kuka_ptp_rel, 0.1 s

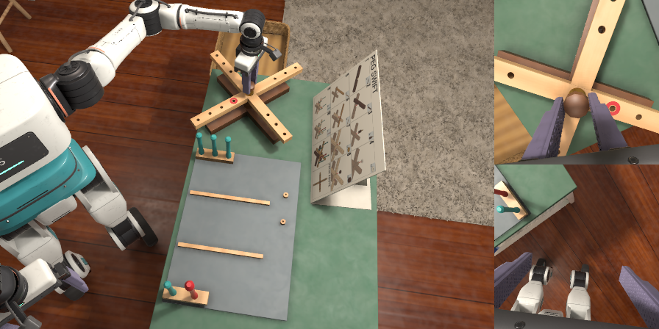R joints 115 21 -92 90 -66 97 -110, 436 -61 328, 0 0 -100, 0 -100 0, 128. L joints 107 123 -99 84 80 -95 164, 124 713 133, 0 0 -100, 39 -92 0, 35. Torso joints 373. Base. Camera 766 149 1172, -35 31 -88, 63 78 2

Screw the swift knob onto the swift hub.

L: PTP_REL {A1 0.78, A2 0.08, A3 -0.73, A4 -0.13, A5 -0.44, A6 0.14, A7 0.17}
L: GRIP(30.5)
